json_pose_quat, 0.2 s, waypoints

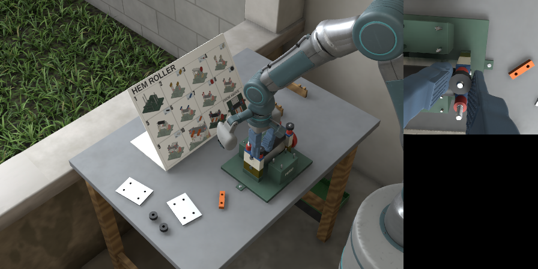R 479 132 150, 0 0 -100, 13 99 0, 24. Base. Camera -177 818 1189, 56 -42 -72, -62 -78 -3
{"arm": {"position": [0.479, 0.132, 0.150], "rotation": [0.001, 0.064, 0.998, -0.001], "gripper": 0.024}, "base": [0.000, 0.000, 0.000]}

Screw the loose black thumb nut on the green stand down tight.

{"arm": {"position": [0.485, 0.129, 0.150], "rotation": [0.000, 0.327, 0.945, -0.002], "gripper": 0.000}}
